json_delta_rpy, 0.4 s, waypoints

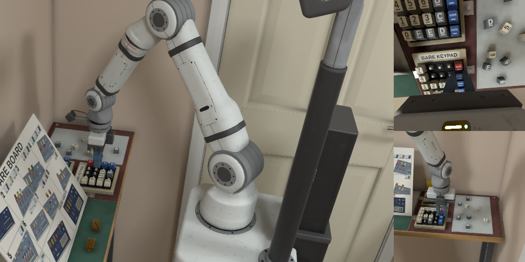R 470 -204 36, 0 0 -100, 10 -100 0, 17. Base. Camera 120 1109 977, 4 -86 -51, -98 -12 13

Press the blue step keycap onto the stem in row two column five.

{"arm": {"position": {"x": 0.0, "y": -0.2, "z": -11.2}, "grip": 0.00}, "base": {"forward": 0.2, "left": 0.0, "turn_left": 0.0}}
